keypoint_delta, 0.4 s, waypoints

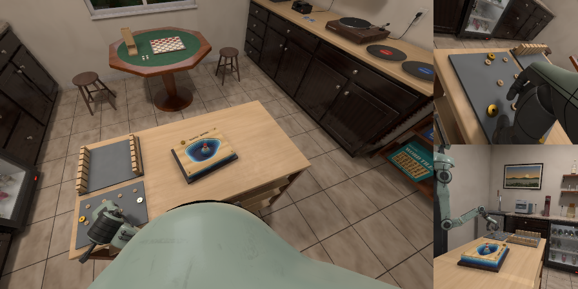R -428 753 148, 0 100 0, -80 0 61, 19, tips 22 30 129, 23 83 131, 8 52 89, -14 48 79. Base. Camera 796, 0 80 59, 100 0 0

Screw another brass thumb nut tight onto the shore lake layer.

R494537492500500499500500498t500500500i500500500m500500499r500500499 B500500500
